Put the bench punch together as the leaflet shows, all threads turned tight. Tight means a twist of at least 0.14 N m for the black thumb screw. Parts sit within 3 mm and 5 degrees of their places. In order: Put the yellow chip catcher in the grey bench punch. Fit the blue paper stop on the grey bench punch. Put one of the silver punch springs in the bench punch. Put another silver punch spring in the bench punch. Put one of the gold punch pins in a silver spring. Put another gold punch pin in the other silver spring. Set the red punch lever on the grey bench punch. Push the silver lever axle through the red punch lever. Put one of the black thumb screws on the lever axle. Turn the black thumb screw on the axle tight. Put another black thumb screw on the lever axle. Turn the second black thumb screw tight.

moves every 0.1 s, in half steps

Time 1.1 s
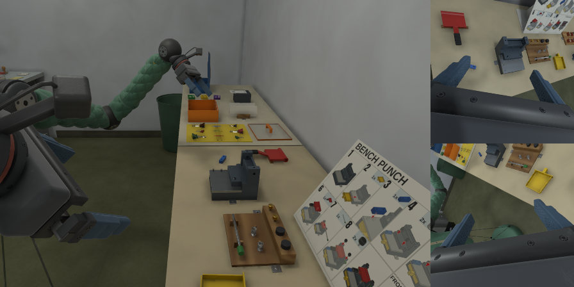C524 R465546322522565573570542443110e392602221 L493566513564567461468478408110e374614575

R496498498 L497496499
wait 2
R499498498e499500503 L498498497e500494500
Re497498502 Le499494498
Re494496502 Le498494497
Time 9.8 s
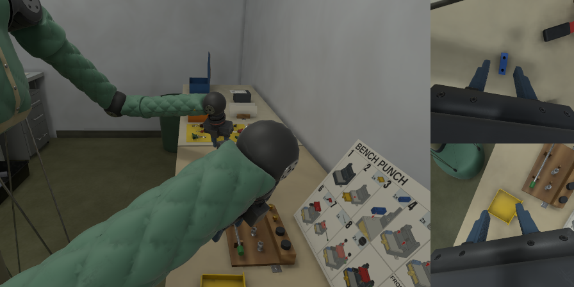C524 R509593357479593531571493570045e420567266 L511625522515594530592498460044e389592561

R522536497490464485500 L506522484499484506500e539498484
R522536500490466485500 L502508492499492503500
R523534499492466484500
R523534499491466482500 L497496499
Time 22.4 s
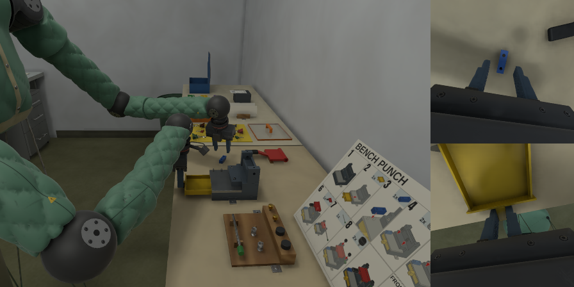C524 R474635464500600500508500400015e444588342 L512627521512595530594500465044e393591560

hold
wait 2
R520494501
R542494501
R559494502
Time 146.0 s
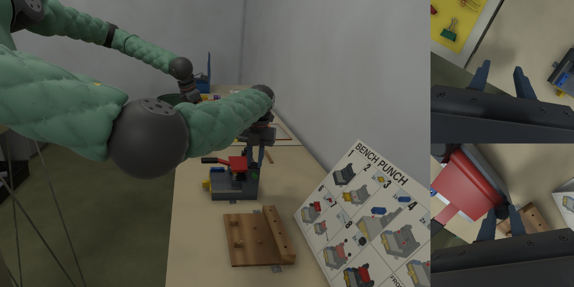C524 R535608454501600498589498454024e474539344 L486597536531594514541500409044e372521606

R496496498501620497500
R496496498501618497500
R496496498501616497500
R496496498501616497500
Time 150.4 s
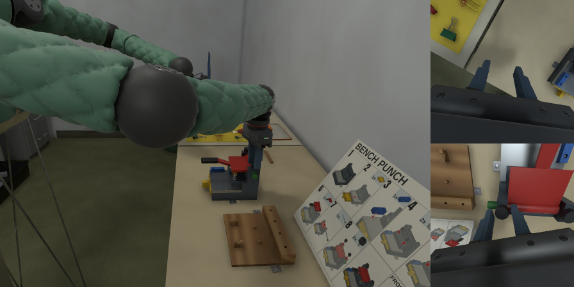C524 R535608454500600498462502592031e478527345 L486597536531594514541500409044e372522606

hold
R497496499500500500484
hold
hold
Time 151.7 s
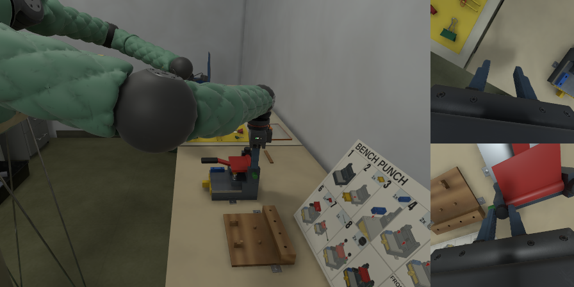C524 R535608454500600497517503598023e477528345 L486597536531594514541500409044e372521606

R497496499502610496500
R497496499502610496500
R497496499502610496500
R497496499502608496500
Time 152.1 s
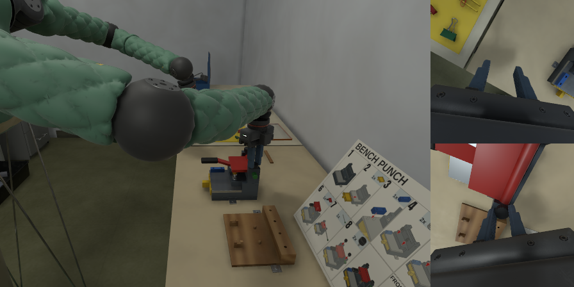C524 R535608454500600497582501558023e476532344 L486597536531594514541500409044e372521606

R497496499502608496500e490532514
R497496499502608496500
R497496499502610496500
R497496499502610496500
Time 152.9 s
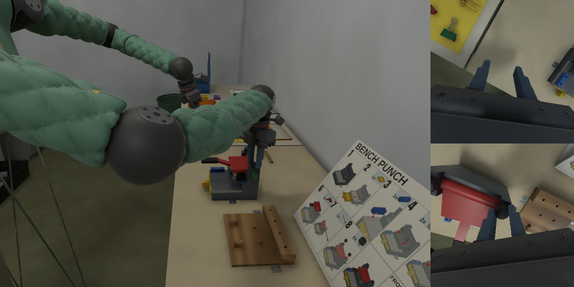C524 R535608454500600498559498419023e473541344 L486597536531594514541500409044e372521606

R496496498501610497500
R497496499501608497500
R497496499501606497500
R497496499501610497500
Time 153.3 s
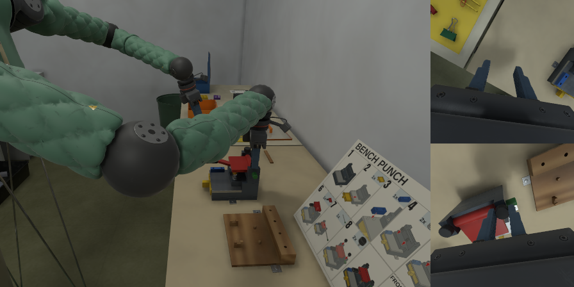C524 R535608454500600498486498401023e471548345 L486597536531594514541500409044e372521606

R497496499501608497500e484536527
R497496499501610497500
R496496501501608497500
R496496501502602496500
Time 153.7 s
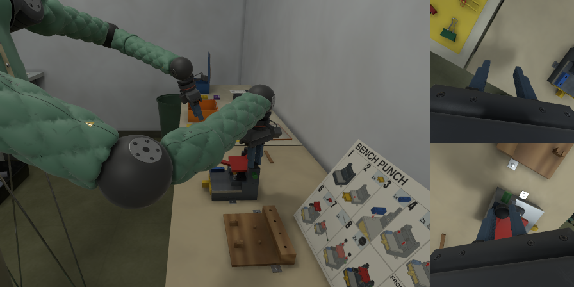C524 R535608454500600497421499439024e468555348 L486597536531594514541500409044e372521606

R497496499501568497500
hold
R498496497500506500500
hold
R498498497500502500511
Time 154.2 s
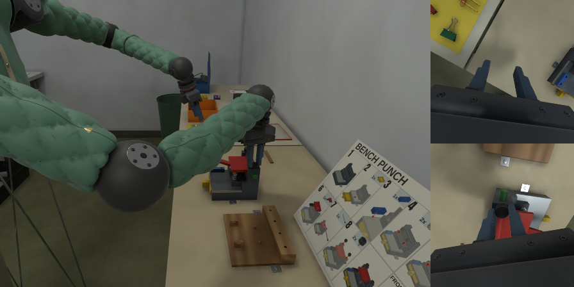C524 R535608455501600498410499456023e466557348 L486597536531594514541500409044e372522606

hold
hold
hold
R499492498
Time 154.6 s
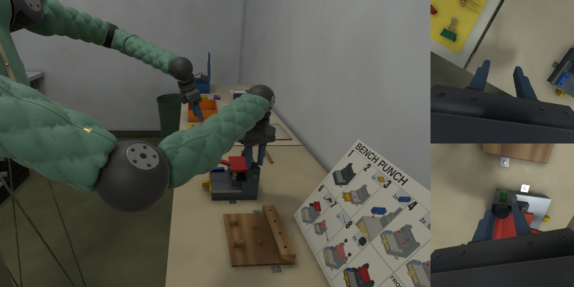C524 R535608454500600497410499457034e466557348 L486597536531594514541500409044e372522606

R499470498
R495444496
R485430481502498496500
R474430460503496491503
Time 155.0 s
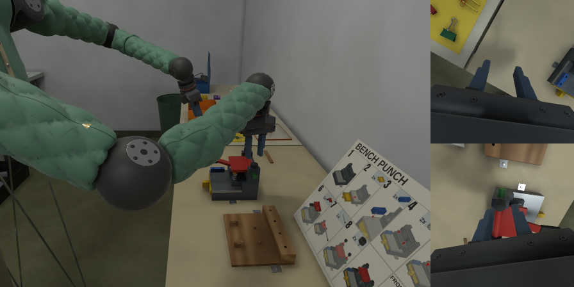C524 R534598452503600498410502456034e468554346 L486597536531594514541500409044e372521606

R461446437504494488500
R451464425505494485506
R446476418506494484500
R447478420506492484500
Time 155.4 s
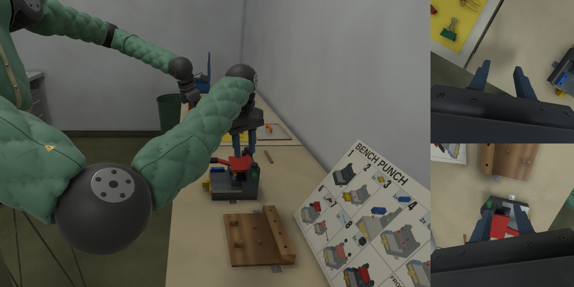C524 R524590437514599502413514452040e464555325 L486597536531594514541500409044e372522606

R446478418505492485500
R444478419503492483504
R449478426505494485500
R456480433506494487500
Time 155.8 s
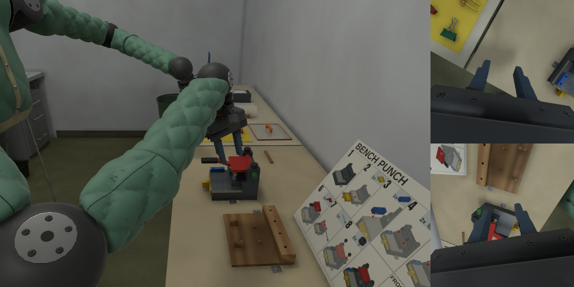C524 R513586421526596507418525449044e456556304 L486597536531594514541500409044e372521606

R465484447503496491500
R475490462502496492500
R485492481
R495496492
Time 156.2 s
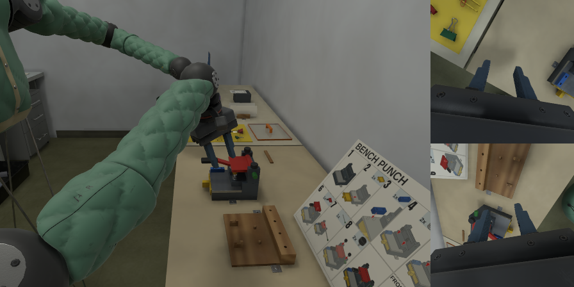C524 R509584415530595509421530447044e451556293 L486597536531594514541500409044e372521606

hold
hold
hold
hold
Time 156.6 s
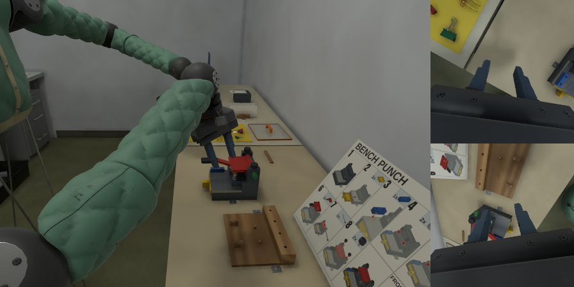C524 R509585415530595508420530447044e451556293 L486597536531594514541500409044e372522606

hold
hold
hold
hold
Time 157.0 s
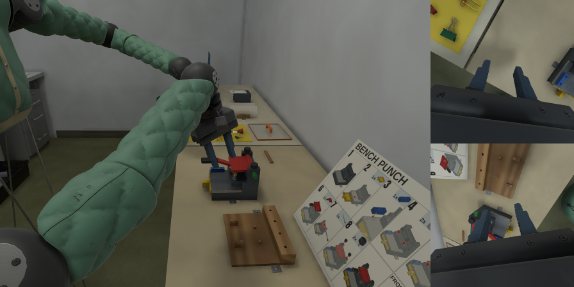C524 R509585415530595508420530447044e451556293 L486597536531594514541500409044e372522606

hold
hold
hold
hold
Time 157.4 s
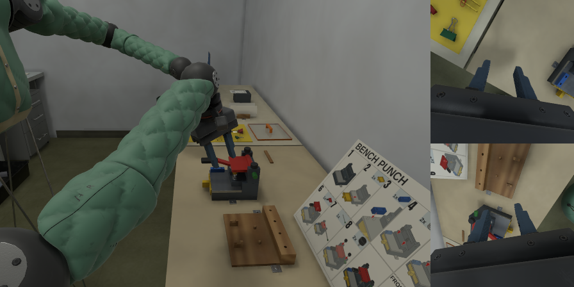C524 R509585415530595508420530447044e451556293 L486597536531594514541500409044e372522606

done
